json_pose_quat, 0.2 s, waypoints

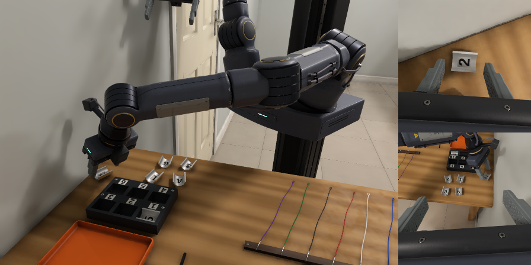R 420 -101 360, 56 50 -66, 71 -70 7, 110. L 689 2 37, 9 -49 -87, -98 -18 0, 56. Camera 883 630 455, -55 -70 -46, -79 61 1
{"right": {"position": [0.420, -0.101, 0.360], "rotation": [0.126, -0.836, -0.365, -0.390], "gripper": 0.110}, "left": {"position": [0.689, 0.002, 0.037], "rotation": [0.167, 0.743, -0.616, 0.198], "gripper": 0.056}}

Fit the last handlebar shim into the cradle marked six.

{"right": {"position": [0.421, -0.101, 0.360]}, "left": {"position": [0.689, 0.002, 0.026]}}
